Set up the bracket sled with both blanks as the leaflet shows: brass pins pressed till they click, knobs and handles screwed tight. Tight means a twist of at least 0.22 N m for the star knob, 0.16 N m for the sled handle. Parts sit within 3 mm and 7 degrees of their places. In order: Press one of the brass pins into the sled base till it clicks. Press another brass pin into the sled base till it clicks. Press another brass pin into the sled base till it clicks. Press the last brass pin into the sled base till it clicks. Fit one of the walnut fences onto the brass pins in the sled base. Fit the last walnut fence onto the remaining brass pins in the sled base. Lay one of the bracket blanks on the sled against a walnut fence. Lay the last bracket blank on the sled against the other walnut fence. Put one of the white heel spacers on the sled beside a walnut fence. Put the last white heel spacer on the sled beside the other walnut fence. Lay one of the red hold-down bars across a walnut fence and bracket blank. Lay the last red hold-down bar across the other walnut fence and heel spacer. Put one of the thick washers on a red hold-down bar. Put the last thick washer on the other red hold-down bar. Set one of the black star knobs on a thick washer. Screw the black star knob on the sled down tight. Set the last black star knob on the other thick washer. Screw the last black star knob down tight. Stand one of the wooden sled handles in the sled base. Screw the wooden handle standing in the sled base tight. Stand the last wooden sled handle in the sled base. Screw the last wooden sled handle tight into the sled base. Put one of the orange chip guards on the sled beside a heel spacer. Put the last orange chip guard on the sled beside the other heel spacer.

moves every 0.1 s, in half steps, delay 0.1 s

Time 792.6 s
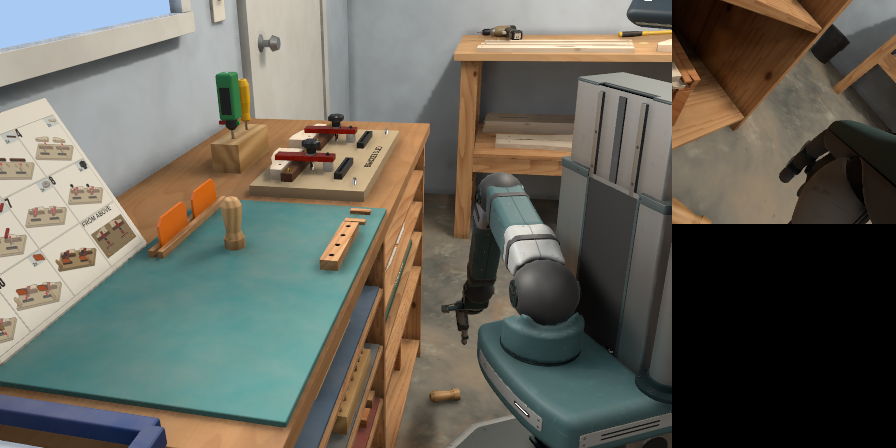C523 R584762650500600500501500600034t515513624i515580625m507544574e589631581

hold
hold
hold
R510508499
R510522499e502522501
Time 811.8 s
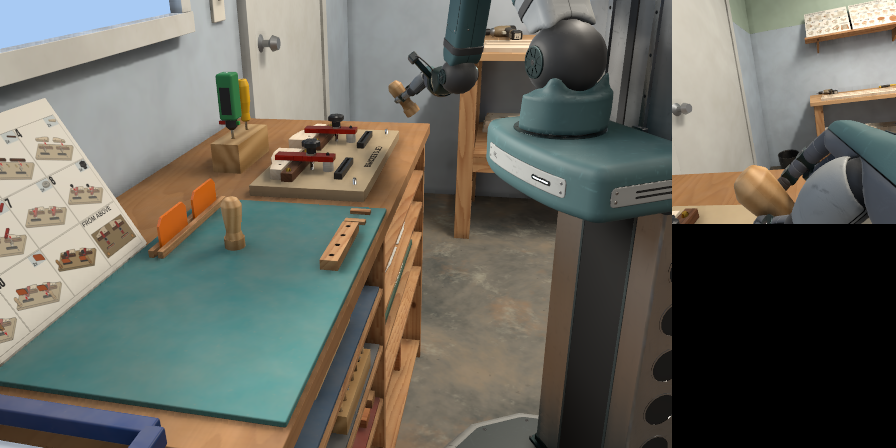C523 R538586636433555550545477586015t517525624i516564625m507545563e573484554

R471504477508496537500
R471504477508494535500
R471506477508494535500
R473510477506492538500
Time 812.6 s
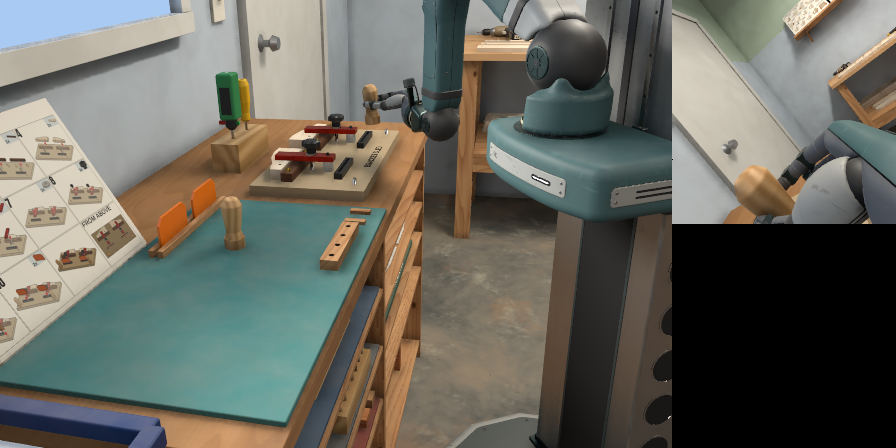C523 R519588625412507548547492588015t516525624i516564625m507545563e559502564

R498552494501496512500
R508544498
R511526501
hold
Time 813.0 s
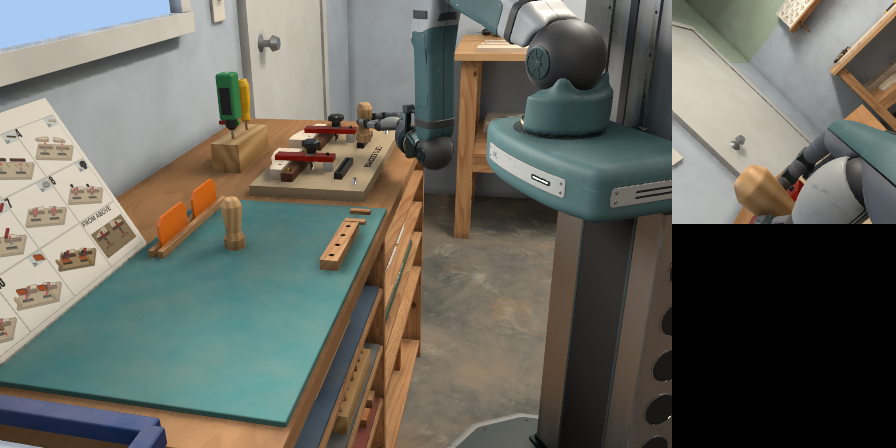C523 R516598623411497545545496589015t516525624i516564625m507545563e554515569

hold
hold
hold
Rt500517495
R514500504
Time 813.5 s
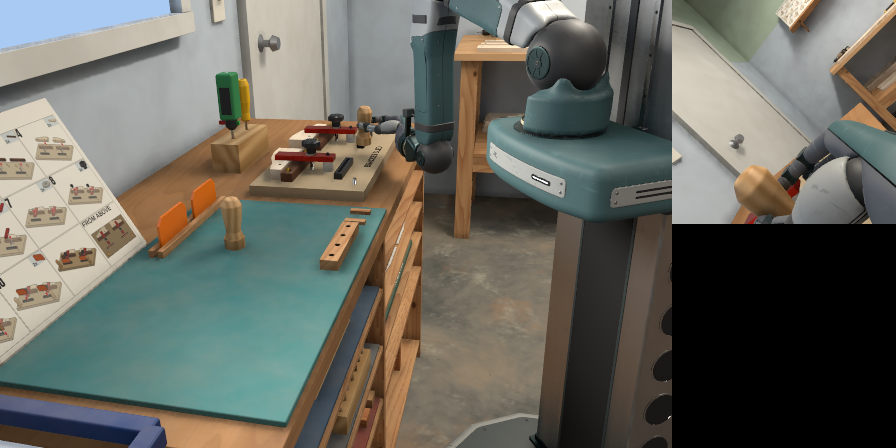C523 R516599623411498545545496589015t516525624i516564625m507545563e554516569

hold
hold
hold
R509514504
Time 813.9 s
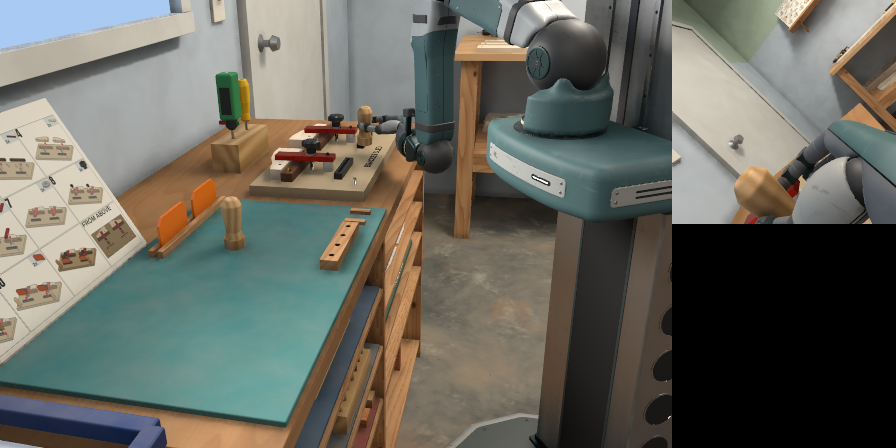C523 R516599623411498545545496589015t515525624i516564625m507545563e554516569

R509526502502498501500
R509530502503498503500
R509524502
R509514502
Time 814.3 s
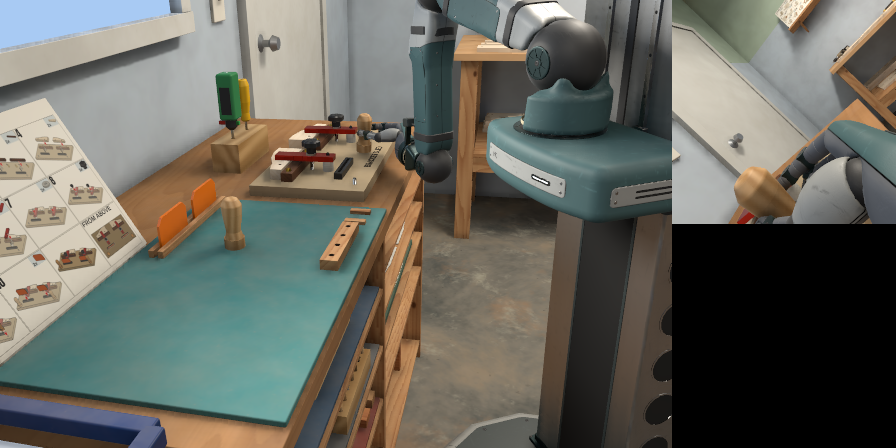C523 R516603623411496545545495589015t515525624i516564625m507545563e553521571

hold
hold
R511502503
R511504503
R511506503
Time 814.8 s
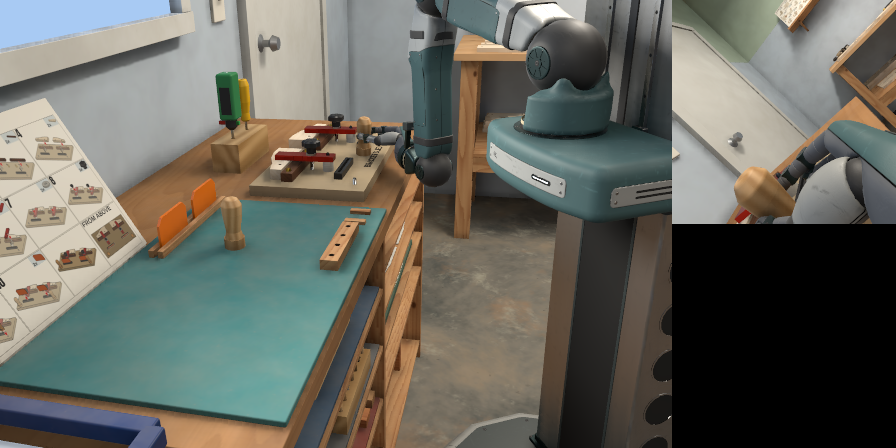C523 R516605623411496545545495589015t515525624i516564625m507545563e553523571

R511506501t503517496
R511506501
R511506501
hold
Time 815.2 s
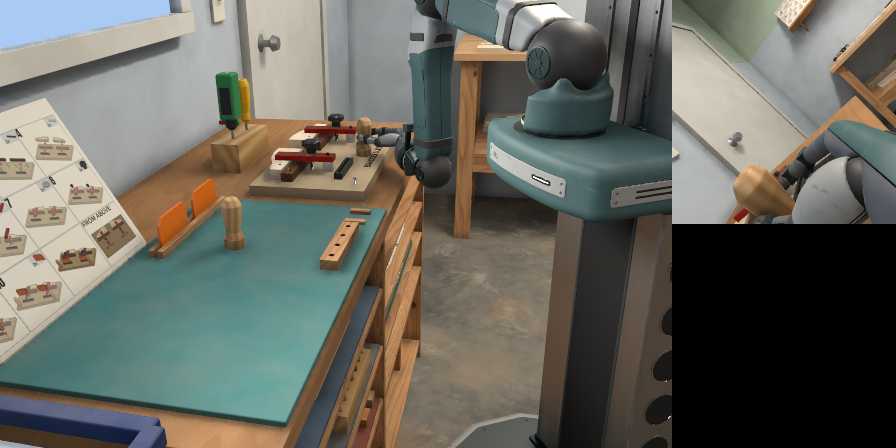C523 R516606623411496545545495589015t516525624i516565625m507545563e553524571

hold
R511502501t500513497i501488497
R511500503t500504499i500496499
Rt500499500i500501500
Rt500497500i500503500
R511500501t500495500i500504500
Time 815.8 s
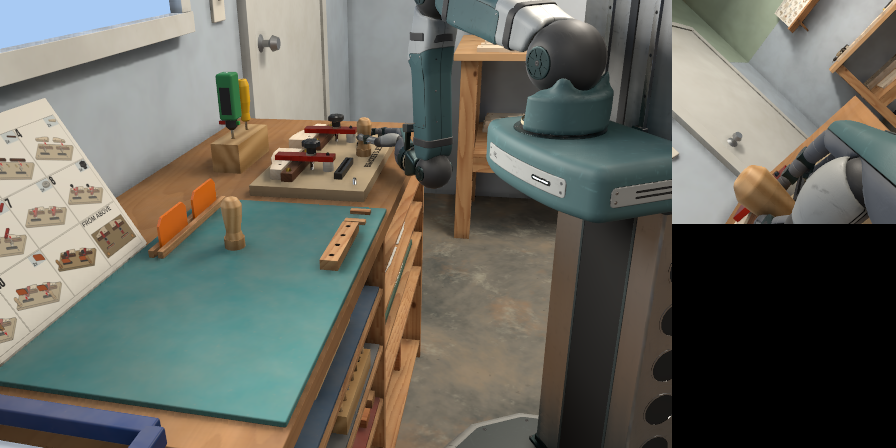C523 R516606623411496545545495589016t516525624i516566626m507545563e553524571

Rt499485500i500516499m500499505
Rt499488500i500514499m500498507
Rt499493500m500498508
Ri500503500m499500506
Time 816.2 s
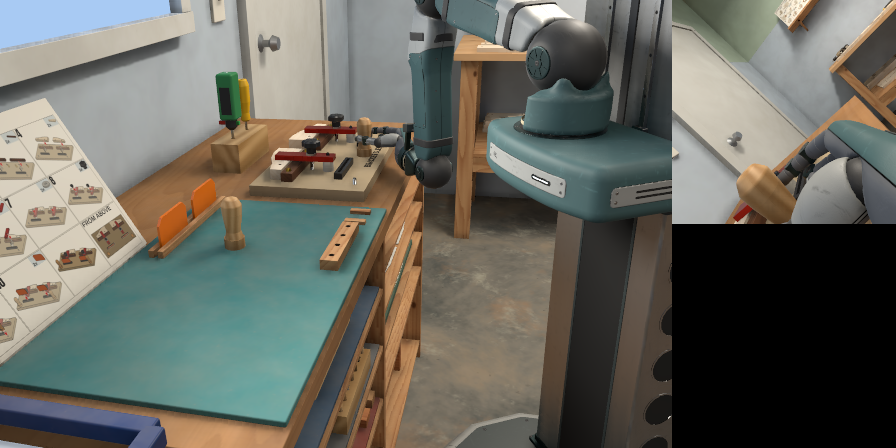C523 R516606623411496545545495589033t516513624i516579625m507544567e553524571

Rm499501504
Ri499499500
Ri499499500m500500502
hold
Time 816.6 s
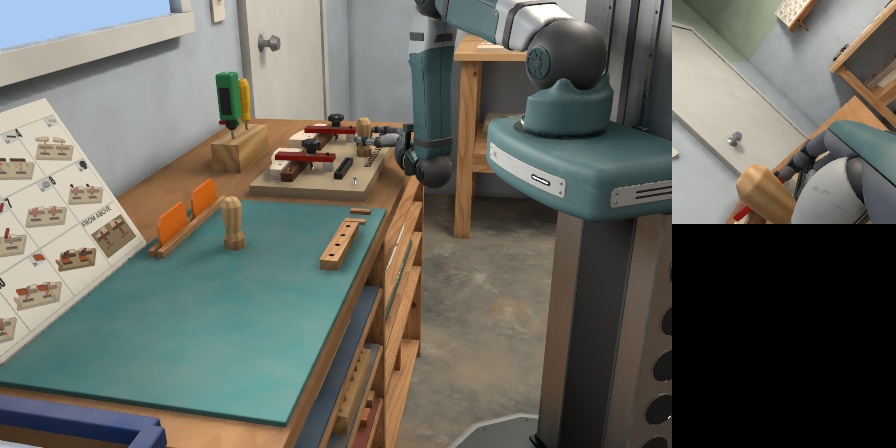C523 R516606623411496545545495589035t515512624i515581625m506544574e553524571

R511498503
R511484503
R511468503
R511454503
R509446504
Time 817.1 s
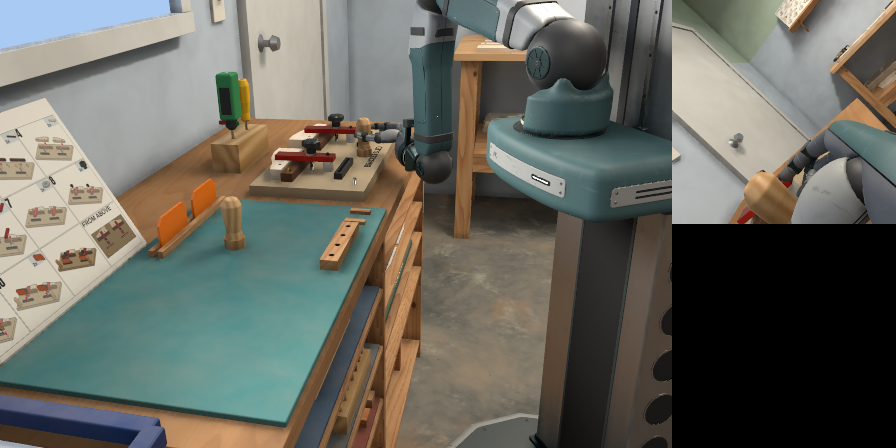C523 R516602623411496545545495589035t515512624i515581625m506543574e553520570

R509448502
R511458501
R511476503
R511492503501500502500
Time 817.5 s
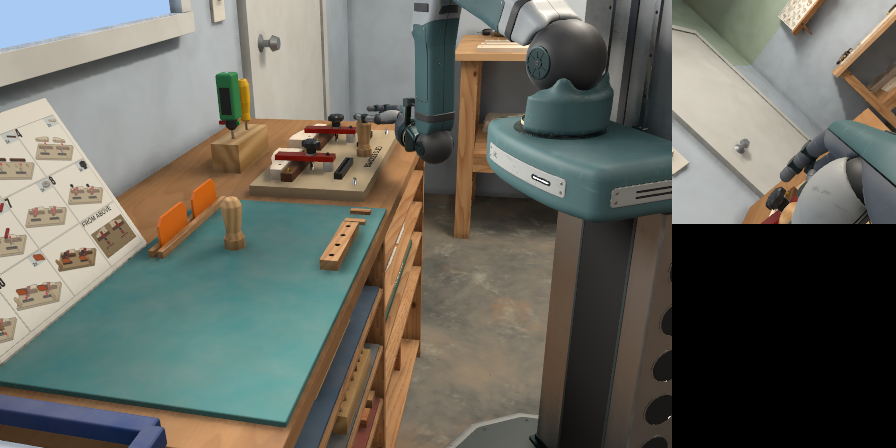C523 R516592623411496545545496589035t515512624i515581625m506543574e555510567

R511500503
hold
R511500503499500498500i500499500
R509498504499500488500t500505500i500495500m500500499
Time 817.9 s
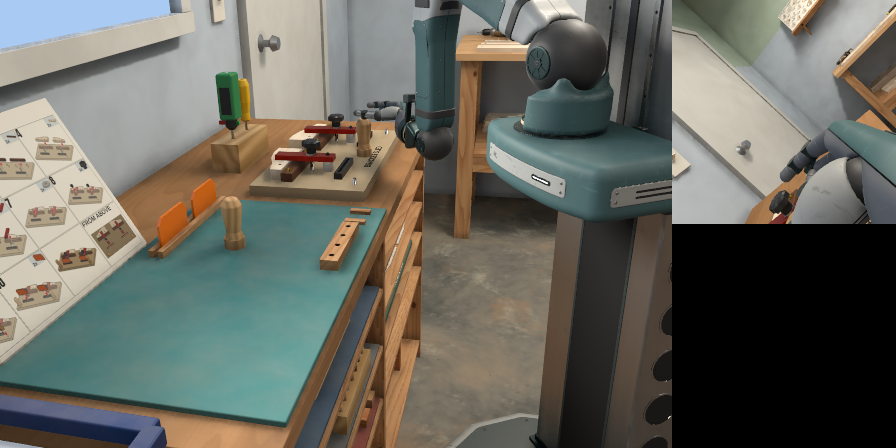C523 R516591623411496545545496589035t515512624i515581625m506543574e555509566

R509496504498500478500t500503500i500497500m500501500
R511494503498500471500t500507500i501494500m500500499
R511494503497500468500t500501500i500501500m500500501
R509496504497498466500i500501500
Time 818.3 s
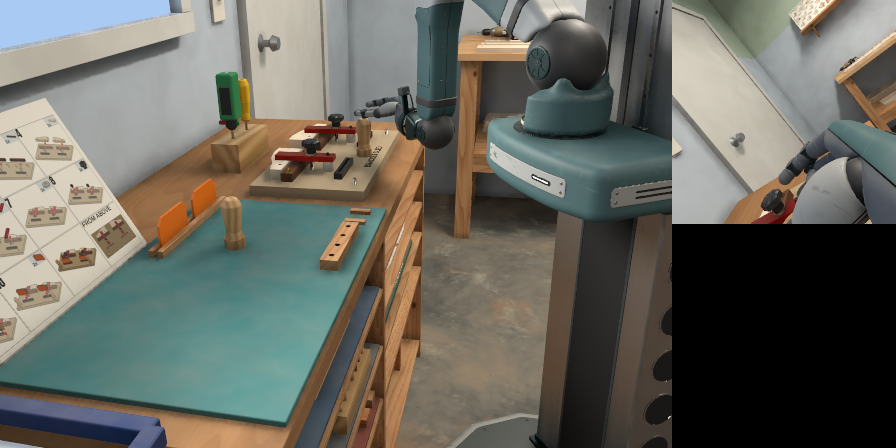C523 R516590623412512545544489589028t515517624i515576625m506544574e557503564

R509496504497496466500t500498500
R509496504497496466500
R510494506497494466500
R510494506494494464500
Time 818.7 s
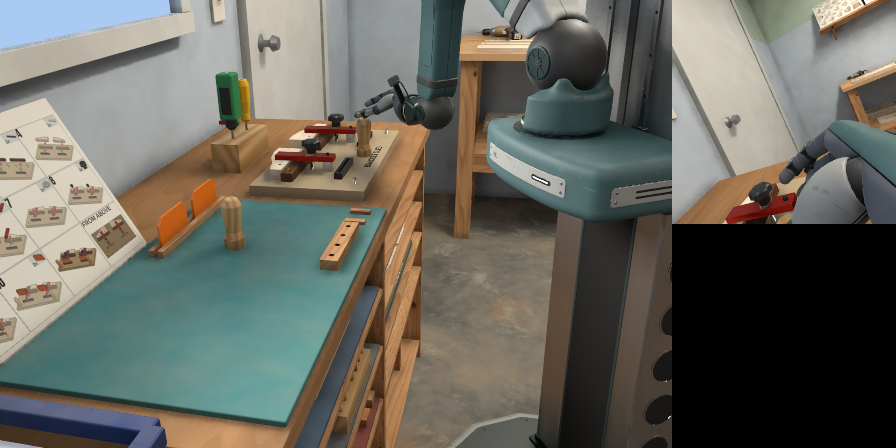C523 R515590623417536543538481590030t515516624i515578625m506543575e559494558

R510494506495492466500
R509494504497490466500
R510496506497490466500
R510496506495488468500
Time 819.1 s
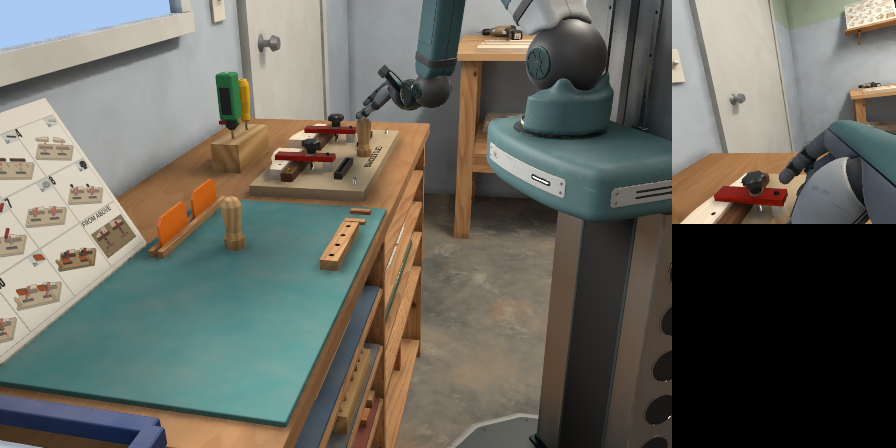C523 R515590623427558536527475593030t515515624i515578625m506543575e562486552

R510496506495488468500
R510496506495486468500
R508496508495486468500
R508496508493484469500
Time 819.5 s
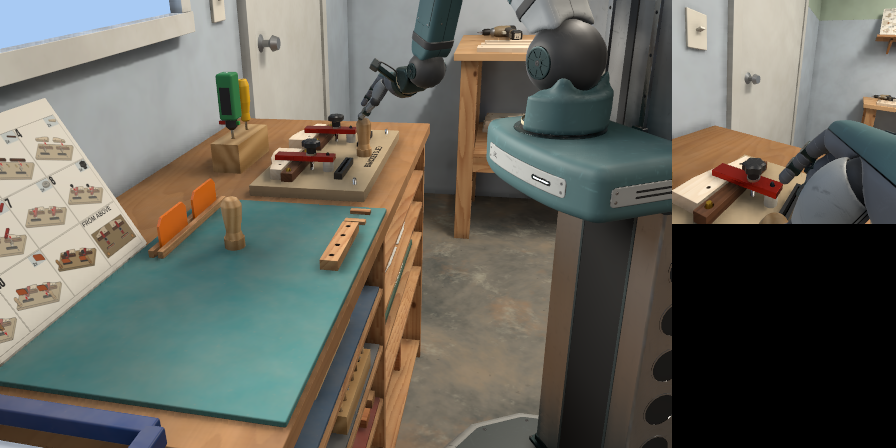C523 R515590623441576528512474596030t515515624i515578625m506543575e565480547

R510496506493484469500
R510494507496482470500
R510496507494482472500
R510496507494482472500
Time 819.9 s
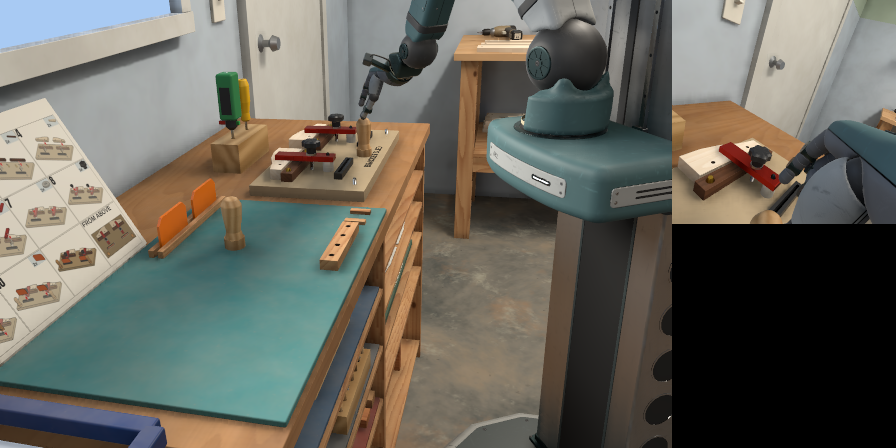C523 R514589623458589518494477597030t515515624i515578625m506543575e566477543

R510498507494480472500
R510498507494480472500
R508498508492478473500
R508498508493478475500
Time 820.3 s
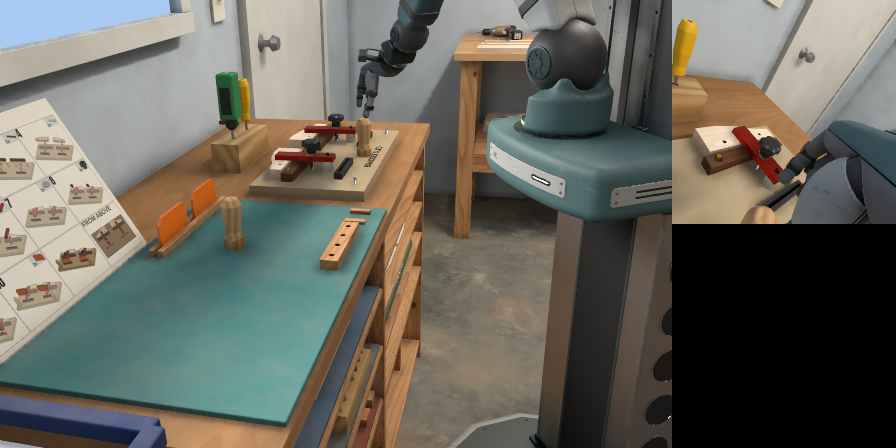C523 R514589624474596510478484596030t515515624i515578625m506543575e567476541

R510498507494478477500
R510500506494478479500
R510500506495480481500
R510500506494484487500
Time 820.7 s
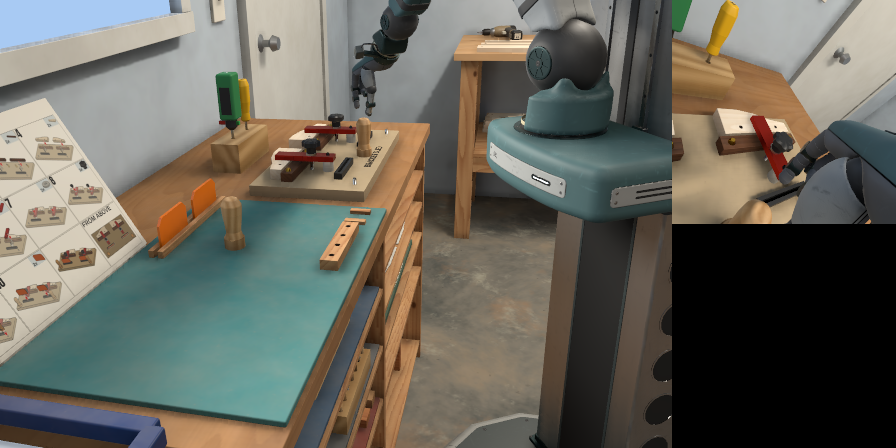C523 R514589624492600503461494592030t515515624i515578625m506543575e566476541

R510500506495490491500
R512500505496494495500
hold
hold
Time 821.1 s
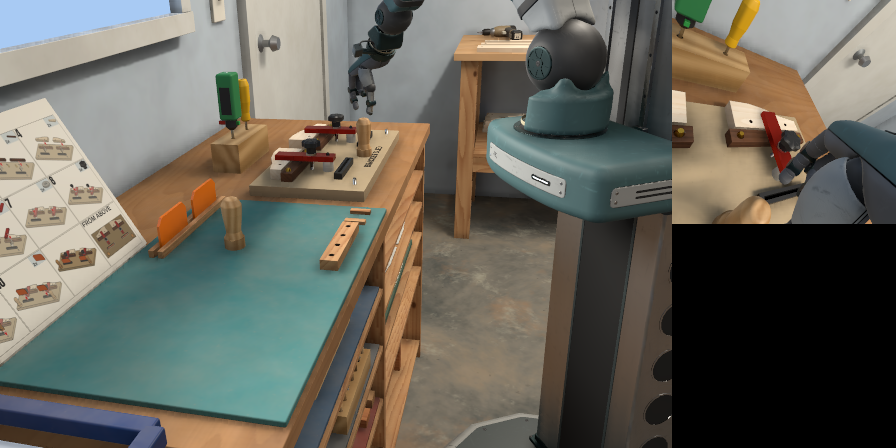C523 R514589624501600499453502588030t515515624i515578625m506543575e565477542

R516514506503500503500
R518530505
R518540503
R516540504
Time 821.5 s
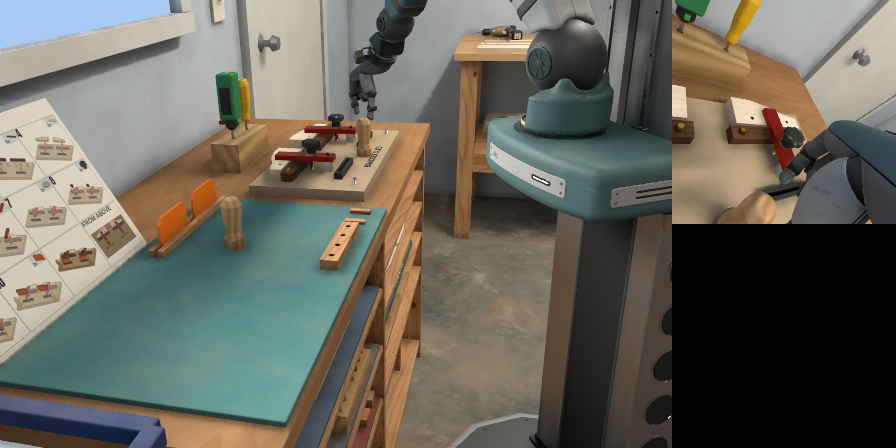C523 R514593624500600500453500588030t515515624i515578625m506543575e564478543

R514532504
R514524504
R514512504
hold
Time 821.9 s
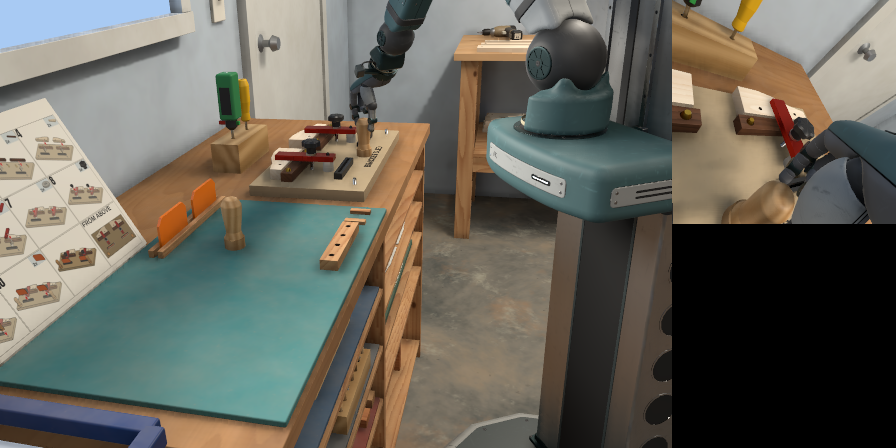C523 R514599624500600500453500589030t515515624i515578625m506543575e563481547

hold
R513502503
hold
R514500504t500505500i500495500
hold
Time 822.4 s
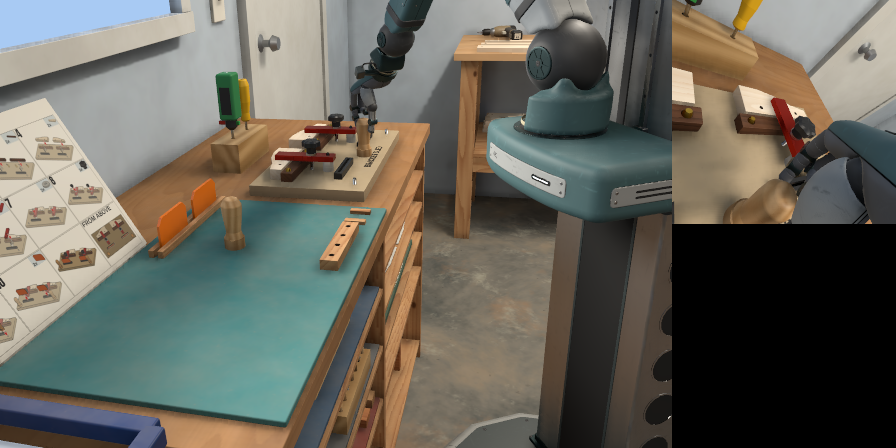C523 R515600624500600500453500589030t515516624i515578625m506543575e562482547

hold
Rt500504500i500496500
Rt500503500i500496500
Rt500503500i500496500
Rt500503500i500496500
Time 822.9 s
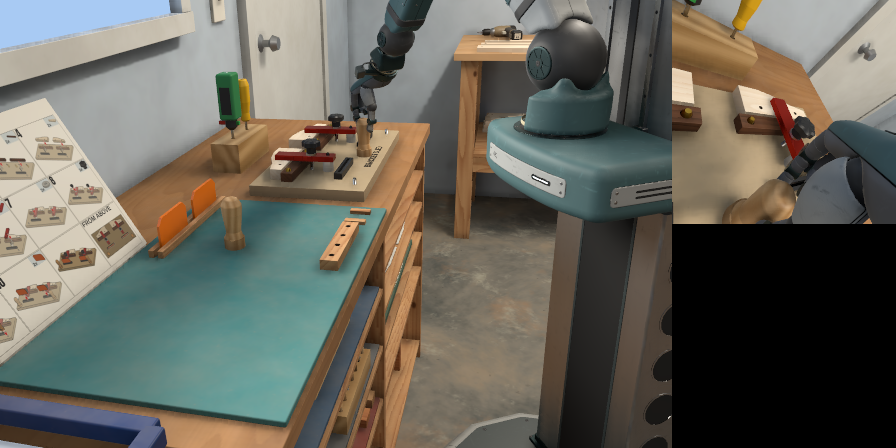C523 R515600624500600500453500589021t515521624i515572625m506543575e563482547

Rt500503500i500496500
Rt500504500i500496500
Rt500504499i500496499m500500499
Rt500510498i501490498m500500497
Rt501515497i502485496
Rt501514497m500500497
Rt501516496i502484496m500500497
Rm500500497
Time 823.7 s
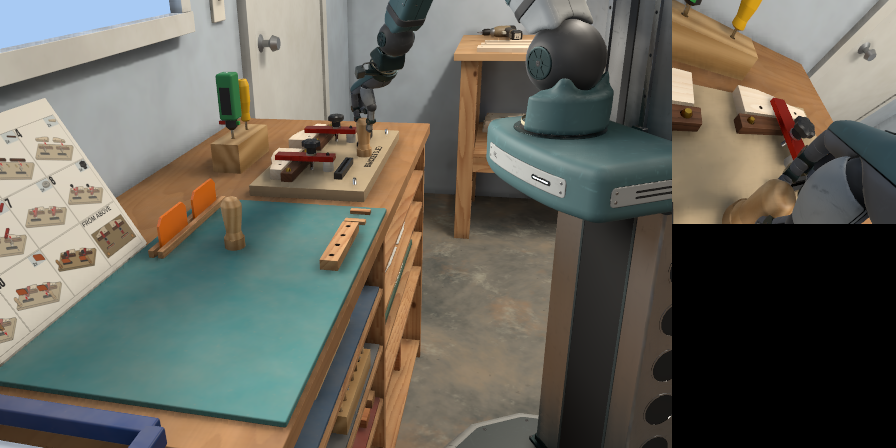C523 R515600624500600500453500589016t515525624i515568625m506543572e563482547

Rm500500497
Rm500500497
R515484508501500502500
R515454517m500500497
R522444540501504502500
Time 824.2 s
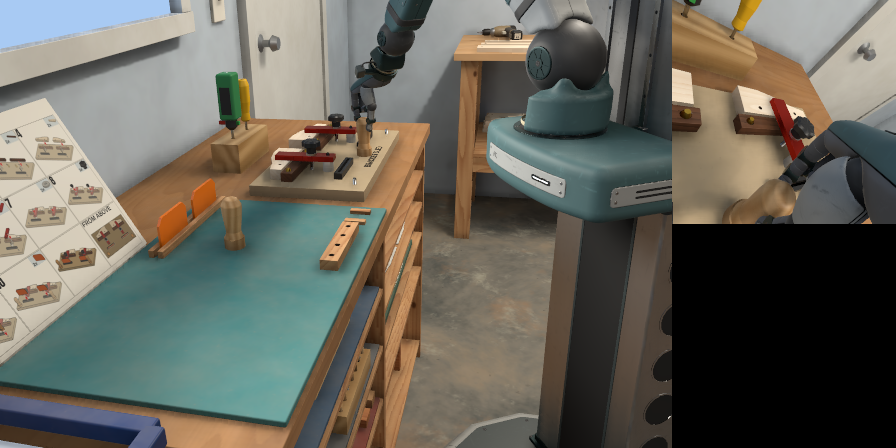C523 R515599625500600500454500589016t515525624i515568625m506543567e563481547

R531460572501508502500m500500497
R538482597501510502500
R542492605502510501500
R549498602502510501500m500501499
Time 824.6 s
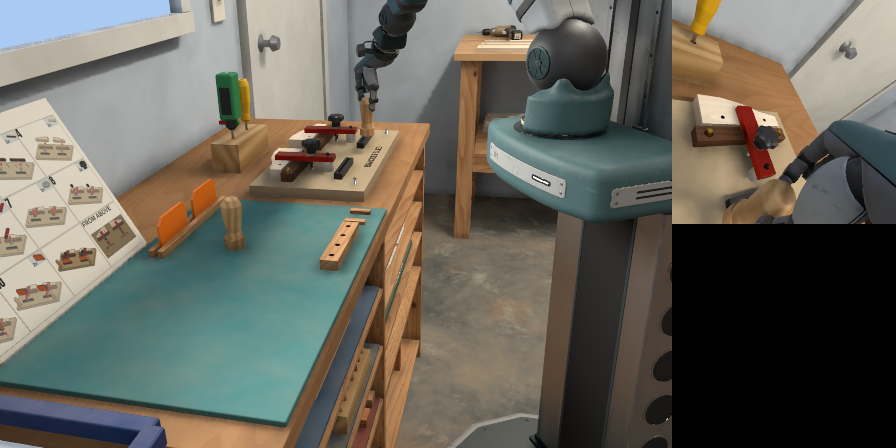C523 R518590638500600501459499591016t515525624i515568625m506544564e565482549

R555502599502510501500
R553508591502510501500
R549516580503508503500
R547518566503508503500
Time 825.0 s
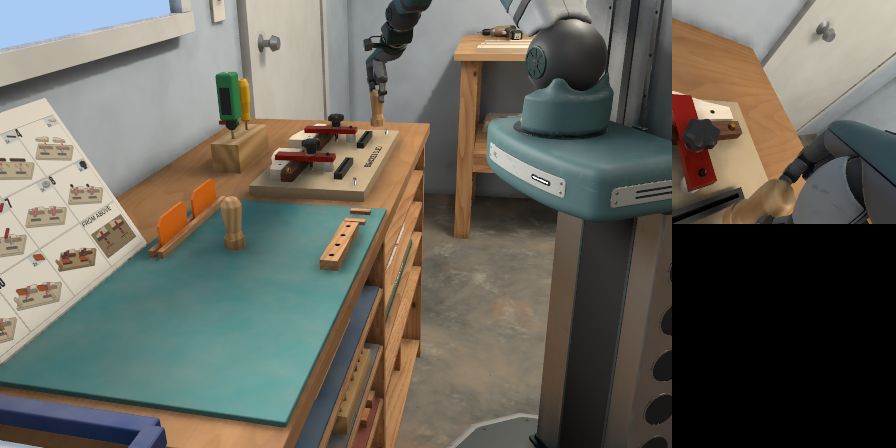C523 R524590656500600502466498594016t515525624i515568625m506544563e567492560

R543516550
R534512532502502501500
hold
hold
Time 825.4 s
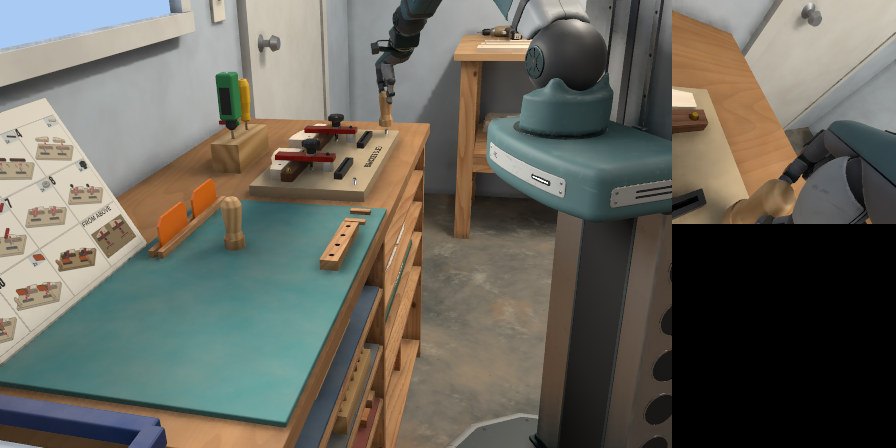C523 R531594669500600503471497596016t515525624i515568625m506544563e568499566

hold
hold
hold
R517502501
hold
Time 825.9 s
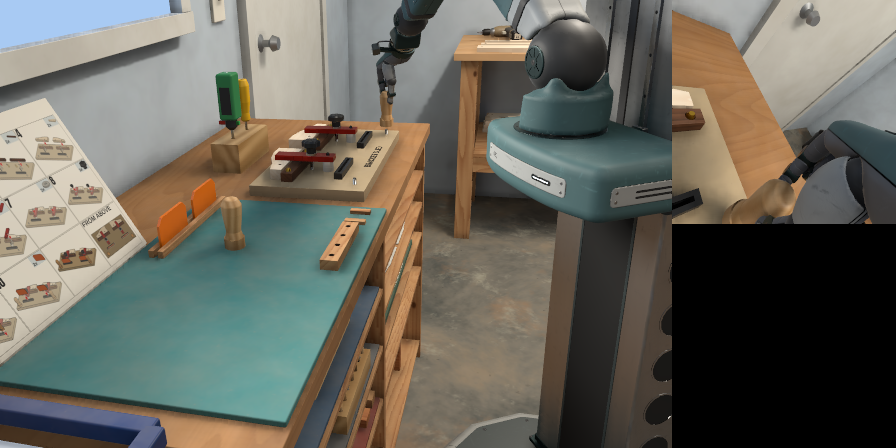C523 R531594670500600504471496596016t515525624i515568625m506544563e569499566

R517500501
hold
hold
R513504501
R512508499499500502500
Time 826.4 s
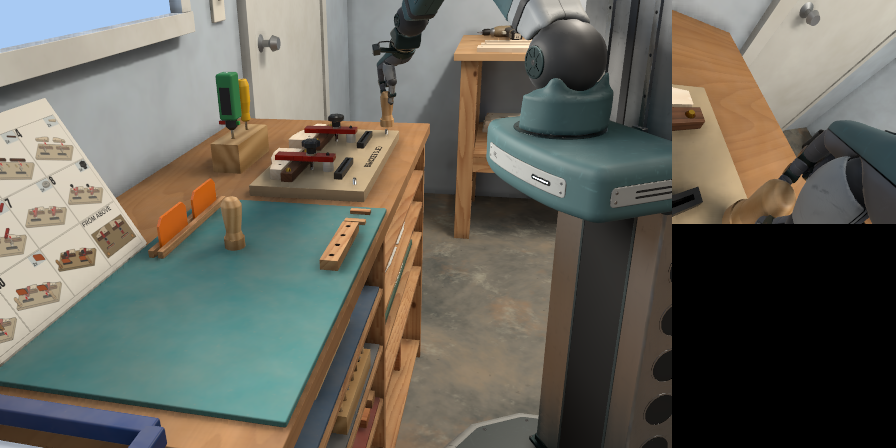C523 R532594670500600504471496596016t515525624i515568625m506544563e569499566

R513508501
hold
hold
hold
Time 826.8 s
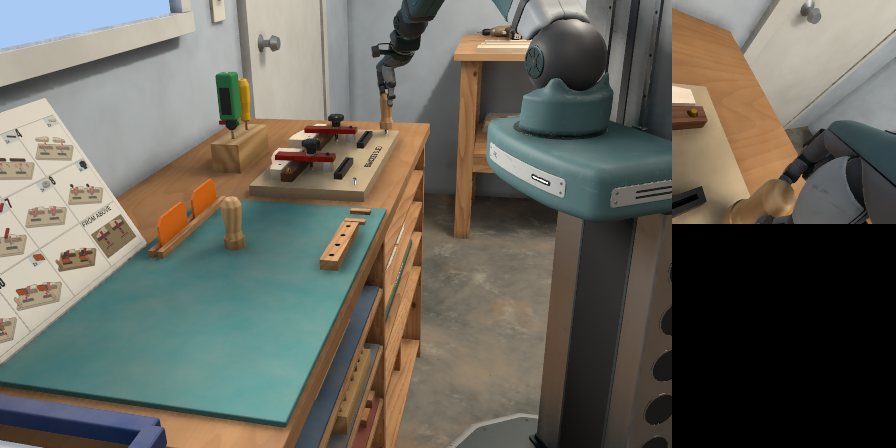C523 R531595669499600503472497596016t515525624i515568625m506544563e568500566

R515504500
R513508501501498502500
hold
R513502503
hold
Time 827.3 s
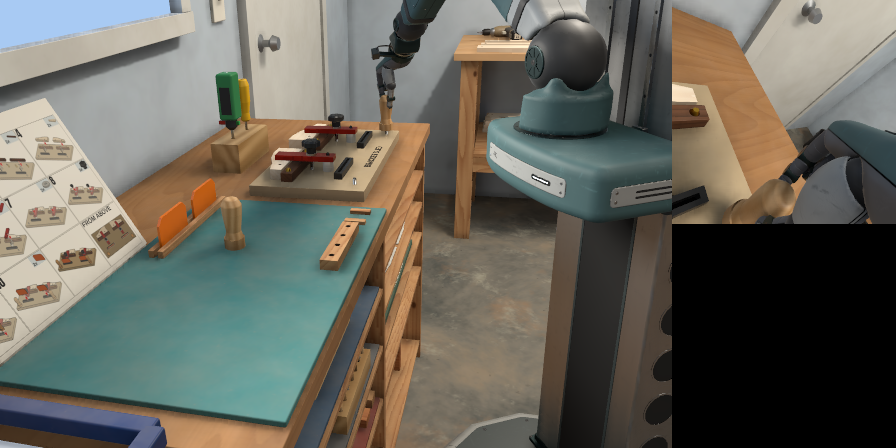C523 R531596669499600504471496596016t515525624i515568625m506544563e568500567

R513500501
R515500500
R516500500
hold
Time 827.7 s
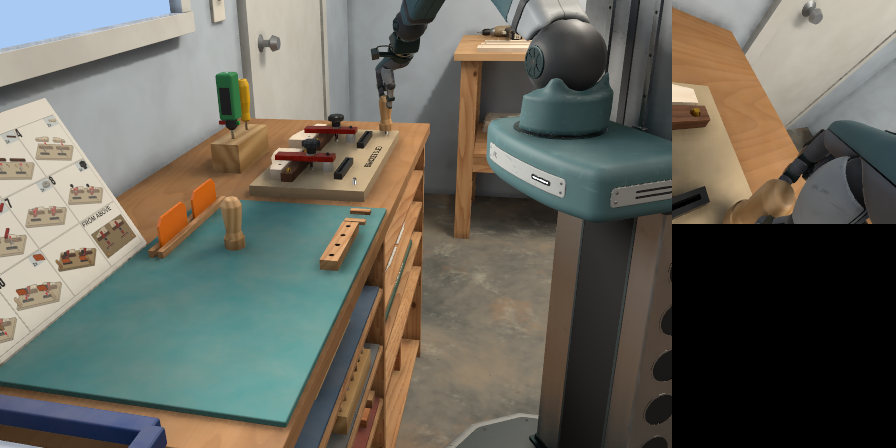C523 R531597669499600504471496596016t515525624i515568625m506544563e568500567

R516500500
R517500501
R518500503
hold
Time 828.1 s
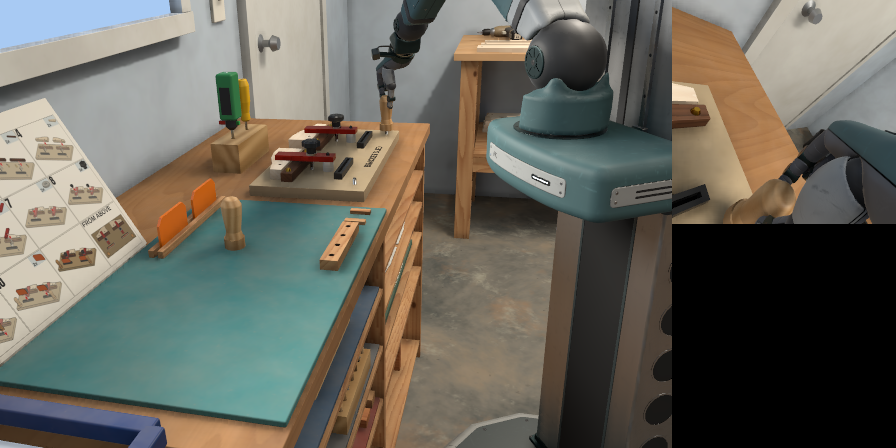C523 R531596669499600504471496596016t515525624i515568625m506544563e568500566

R516500504
R514500504
hold
R513500503
